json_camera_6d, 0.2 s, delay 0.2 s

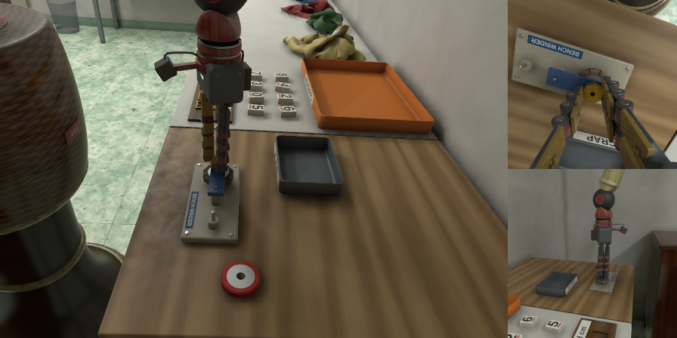R -62 -24 633, -7 79 61, -35 -59 73, 26. Camera 1204, 6 -79 -61
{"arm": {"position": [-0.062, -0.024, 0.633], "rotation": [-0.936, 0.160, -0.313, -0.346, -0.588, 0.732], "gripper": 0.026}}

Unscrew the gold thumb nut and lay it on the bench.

{"arm": {"position": [-0.064, -0.025, 0.633], "rotation": [-0.323, 0.560, -0.763, -0.944, -0.250, 0.216], "gripper": 0.020}}
